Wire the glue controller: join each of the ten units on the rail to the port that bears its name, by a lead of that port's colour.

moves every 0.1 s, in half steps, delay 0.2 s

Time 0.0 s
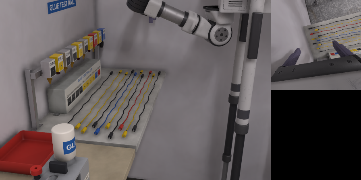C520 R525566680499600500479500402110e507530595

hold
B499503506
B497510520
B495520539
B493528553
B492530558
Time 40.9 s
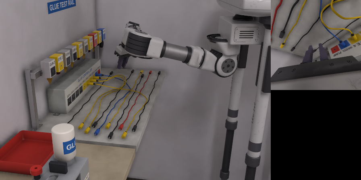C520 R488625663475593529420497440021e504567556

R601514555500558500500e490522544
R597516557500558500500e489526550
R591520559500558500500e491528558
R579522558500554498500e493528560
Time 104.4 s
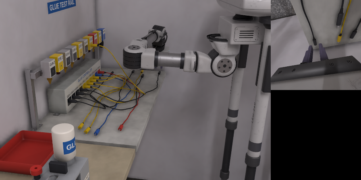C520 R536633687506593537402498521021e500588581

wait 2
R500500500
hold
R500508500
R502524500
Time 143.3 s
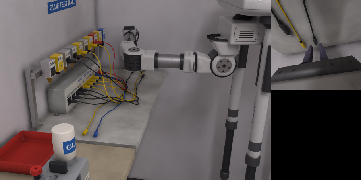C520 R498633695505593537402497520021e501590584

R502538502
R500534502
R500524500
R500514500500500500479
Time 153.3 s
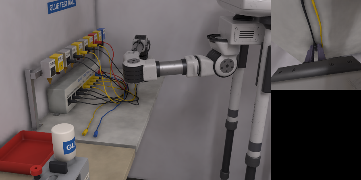C520 R513641675506593537402498521013e500596564

R510450462500470500500
R502442430498460500500
R489438403498458498500
R476442385500458498500e526468391
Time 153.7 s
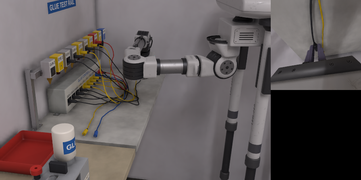C520 R514633670500593538400497507013e501589557

R466448380500462498500e534476384
R460452378498466500500e542480384
R456460378498468500500e552486389
R452460375498468500500
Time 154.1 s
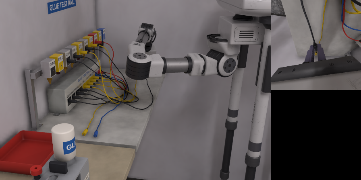C520 R509620644489593536403498477013e508584535

R450460377498470500500
R448460377498472500500e567498405
R444464379500472500500e571496416
R442464379500472500500
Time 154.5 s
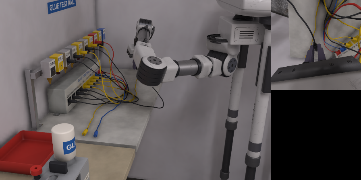C520 R499612619482593532410498457013e520583514

R442466379500472500500
R440466381498472500500
R438466383498472500500e556494455
R436466382500472500500e552492463
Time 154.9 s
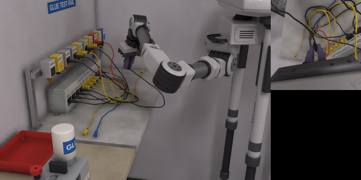C520 R488605595476593529420498440013e534584501

R434468382500472500500e548494466
R432472384500472500500e537494476
R430472386498472500500e529484483
R428472388498470500500e519482491
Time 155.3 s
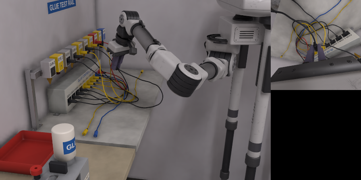C520 R475598571472593524433498426013e543583494

R424470388498470500500e510480497
R418472392500468502500e498480504
R415476395500466500500e494476508
R415480407500466500500
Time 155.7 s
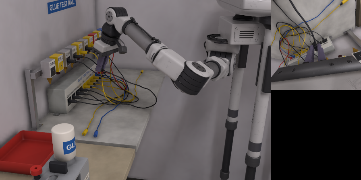C520 R460593549468593517450499413013e545579493

R418486424498466500500
R427492450498468502500
R441498475498472502500
R462500494500482502500
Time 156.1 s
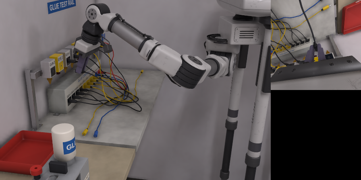C520 R446590533466593510469499405013e540575497

R480500501
R492500504
R496500502
hold
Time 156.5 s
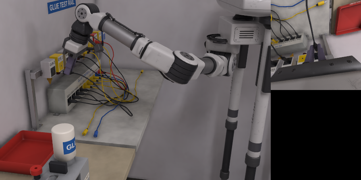C520 R439589531464593506479498402013e537574500

R500500500
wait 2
R484500505e487488511
R470498508
R465498510
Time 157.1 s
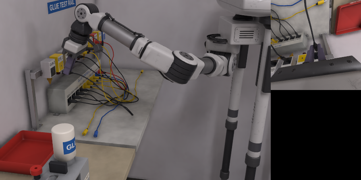C520 R439589532464593506479498402013e536573500

R472500507
R474502505500498502500
R474500505
R476502507502500504500
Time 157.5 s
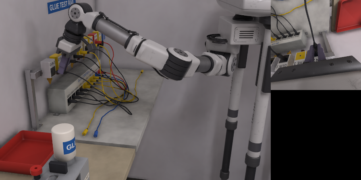C520 R433589533464593506479498402013e532572504

R478500505502500506500
R480502505502500508500
R486500503
R494502502500500502500
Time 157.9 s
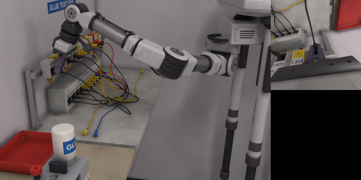C520 R430589534463593506479498402013e530572506

R502502500500500500500
R504502500
R502502500500500500500
hold
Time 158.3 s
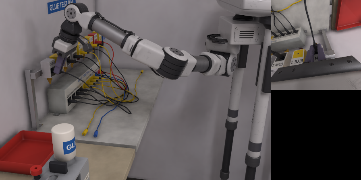C520 R430589534463593506479498402013e530572506

hold
R502502500500500498510
R502502500500500498508
hold
R502500500
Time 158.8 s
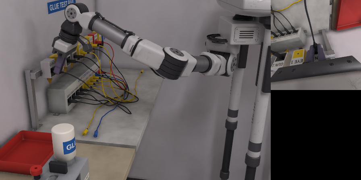C520 R430589534463593506479498402023e530572506

R502496498
R512480497
R524466493500498500500
R531468484500484500500e525476485
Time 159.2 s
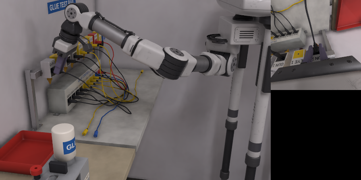C520 R432587533464593506480498402021e531572506

R533482474500468500500
R546494466500452498500
R562496465500444498500
R578502464500438498500e556486465
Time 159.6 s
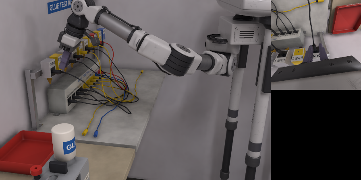C520 R440584528463593497504498400021e537568502

R586512466500436498500e562488463
R590528469502436498500e560496465
R588540473502436498500e558504467
R583554474502436498500e559492473
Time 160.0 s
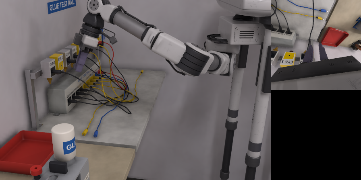C520 R457587521468593481546498411021e549566494

R577568478502436498500e555482481
R567584477502434496500e543494484
R553598477502434496500e521516487
R531610478500434498500e499534490
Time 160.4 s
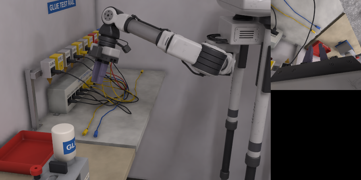C520 R472601517480593470580498441021e560565490

R511616479500436498500e484522499
R485612481502442498500e463510512
R465598478502448498500e451518517
R455574484500460500500e445528519
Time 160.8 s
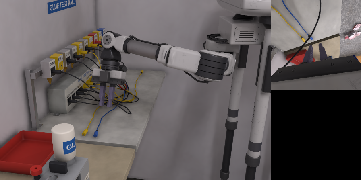C520 R473624512495593464598498479021e557569490

R457550486500472500500e449528519
R470522490500486500500
R489508489
R498500494500500502500
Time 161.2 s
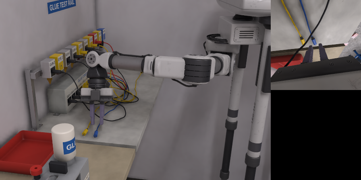C520 R466632509501593463600497496021e547574493

hold
hold
hold
R500514500500498500500
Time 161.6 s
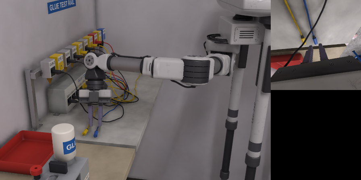C520 R466632509500593463600498496021e548574493

R500530500
R500540500500498500500
R500534500500498500500
R502524500
R500514500500500500479
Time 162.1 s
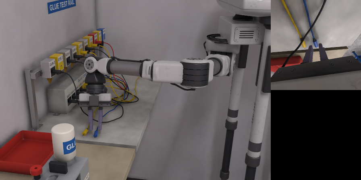C520 R466638509501593463600498497021e547578492

hold
hold
hold
hold
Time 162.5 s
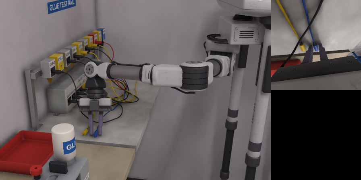C520 R466641509501593463600498498013e547579492

hold
R500498500
R502486500e504486500
R508472500500502500500e510476499
R528460507500514500500
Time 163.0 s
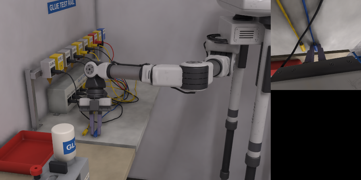C520 R466639509501593463600498498013e547578492

R549454519500526500500
R562448545500536500500
R562442573500540500500e543462490
R555442597500540498500
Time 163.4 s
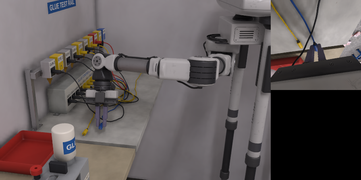C520 R474631513495593464598499482013e555573489

R548442611500536498500
R538446618500534498500e477468519
R532450624500532500500e465466526
R527454626500532500500e452466536
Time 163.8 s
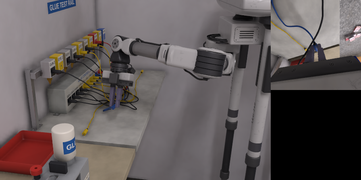C520 R484619534486593466591498458013e557566491

R523458627500530500500e442470543
R519460627500528498500e433470551
R517462629500528498500e429470560
R515462631500528500500e428468568
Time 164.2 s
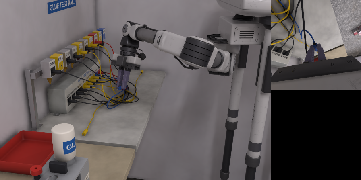C520 R488609562479593470578498438013e546559499

R511464631502528500500e428470576
R507466631502528500500e429472584
R505468630500528500500e433474591
R505470632500528500500e439474599
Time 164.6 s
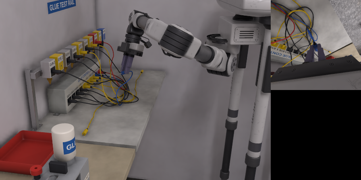C520 R490602588473593474565498424013e531552514

R503470634502526500500e444476603
R501472632502526500500e450482606
R497474632502528500500e456486608
R495476634500530500500e456502612
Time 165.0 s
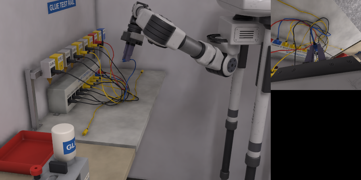C520 R490597612470593479552497414013e519548535

R493476634500530500500e452522616
R489480634502528500500
R485482633502528502500
R483484633502530502500
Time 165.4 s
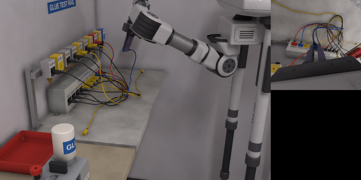C520 R489592639467593485533497406013e510550558

R481484635502532502500e498506612
R473488633502534502500e506506610
R467490630502538502500e510510607
R460494620502538502500e513516597
